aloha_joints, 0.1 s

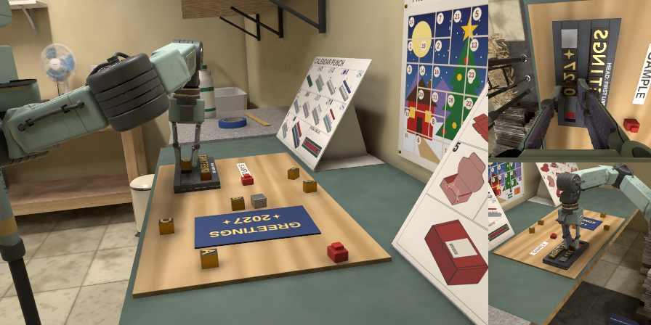R joints 45 102 -75 123 -65 96 -8, 560 127 922, -12 1 -99, 99 -1 -12, 25. Torso joints 619. Camera 584 -831 1177, 12 95 -28, 99 -14 -7
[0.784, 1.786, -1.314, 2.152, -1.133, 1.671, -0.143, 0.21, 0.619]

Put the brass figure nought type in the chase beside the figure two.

[0.778, 1.786, -1.318, 2.151, -1.135, 1.668, -0.138, 0.18, 0.619]
